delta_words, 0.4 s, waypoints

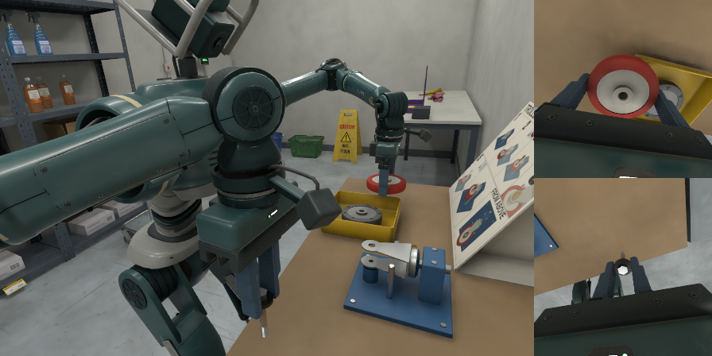R -24 246 285, 0 100 0, -56 0 -83, 25. L 296 341 802, -1 100 0, -45 0 -89, 99. Base. Camera 419, -3 35 93, 100 7 0

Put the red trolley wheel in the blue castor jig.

R right 0 close 25 L left 92 near 115 tipaway 0 close 14 B500500500
